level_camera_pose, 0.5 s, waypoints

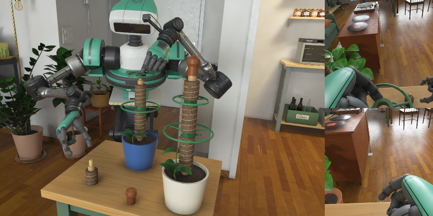R -267 396 776, 53 77 -37, -57 -1 -82, 43, tips 15 7 125, 15 86 125, 6 44 74, -10 40 66, -21 39 60. L -67 153 885, -49 87 0, 0 0 100, 19, tips 15 -22 124, 16 -67 126, 7 -45 63, -10 -43 56, -22 -42 51. Base. Camera 516, 1 30 95, 100 -4 0
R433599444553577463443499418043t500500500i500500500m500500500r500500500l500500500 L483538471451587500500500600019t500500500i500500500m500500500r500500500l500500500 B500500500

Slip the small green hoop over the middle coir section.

Ri500500501 L483544471451587500500500600004t501487497i502513497
